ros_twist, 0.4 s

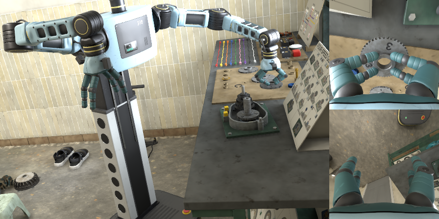R 389 -438 314, 0 0 -100, 0 100 0, 112, tips 19 -66 131, 19 66 131, -19 66 131, -19 -66 131. L 537 384 63, -1 0 -100, -80 -60 1, 19, tips 19 18 107, 19 -17 107, -19 -19 108, -19 21 108. Base. Camera 1254 -1115 677, -63 68 -37, 76 62 -16

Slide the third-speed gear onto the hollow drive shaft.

right_twist: {linear: {x: 0.000, y: -0.001, z: 0.000}, angular: {x: 0.00, y: 0.00, z: 0.00}}
right_gripper: {position: 0.112}
right_thumb: {thumb_x: 0.000, thumb_y: 0.000, thumb_z: 0.000}
right_index: {index_x: 0.000, index_y: 0.000, index_z: 0.000}
right_middle: {middle_x: 0.000, middle_y: 0.000, middle_z: 0.000}
right_ring: {ring_x: 0.000, ring_y: 0.000, ring_z: 0.000}
left_twist: {linear: {x: 0.105, y: -0.204, z: 0.067}, angular: {x: 0.00, y: 0.00, z: 0.00}}
left_gripper: {position: 0.005}
left_thumb: {thumb_x: 0.000, thumb_y: 0.000, thumb_z: 0.000}
left_index: {index_x: 0.000, index_y: 0.000, index_z: 0.000}
left_middle: {middle_x: 0.000, middle_y: 0.000, middle_z: 0.000}
left_ring: {ring_x: 0.000, ring_y: 0.000, ring_z: 0.000}
cmd_vel: {linear: {x: 0.000, y: 0.000}, angular: {z: 0.000}}
